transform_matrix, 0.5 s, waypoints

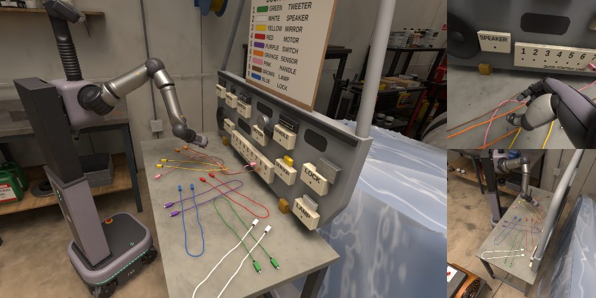R 413 -439 113, 44 49 -75, 65 -75 -11, 16, tips 12 19 104, 13 59 105, 6 36 62, -8 34 55. Base. Camera -353 -1199 673, 69 54 -48, 63 -77 3
matrix: 0.622 0.648 0.441 0.413 0.440 -0.754 0.487 -0.439 0.648 -0.109 -0.754 0.113; gripper: 0.016; thumb: 0.012 0.019 0.104; index: 0.013 0.059 0.105; middle: 0.006 0.036 0.062; ring: -0.008 0.034 0.055
base: 0.000 0.000 0.000

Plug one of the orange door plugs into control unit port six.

matrix: 0.195 0.972 0.128 0.408 0.734 -0.231 0.639 -0.325 0.651 -0.031 -0.758 0.089
